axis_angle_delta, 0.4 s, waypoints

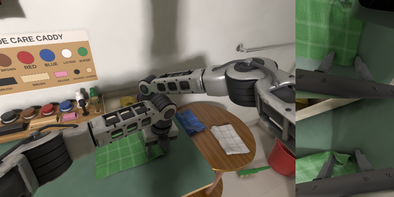R 542 -88 793, 0 3 -100, 12 -99 -3, 54. L 419 -103 793, 0 4 -100, 13 -99 -4, 54. Base. Head -10 37. Camera 124 -15 1265, 79 -14 -60, -17 -98 0

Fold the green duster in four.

right position: 0.1 0.2 -0.4; rotation: 0.95 -0.30 -0.03 0.3; gripper: 5.1
left position: 0.0 0.2 -0.4; gripper: 5.1
